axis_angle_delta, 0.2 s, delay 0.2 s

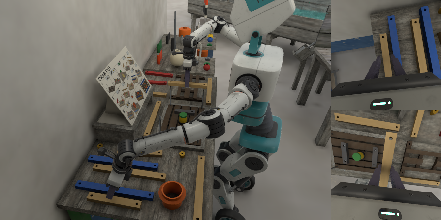R 404 -4 197, 0 0 -100, 25 -97 0, 31. L 435 743 78, 33 8 -94, 24 -97 0, 38. Base. Camera -17 1189 900, 35 -74 -58, -91 -43 -1

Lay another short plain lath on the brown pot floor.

right position: -0.1 -0.1 -1.2; gripper: 1.7
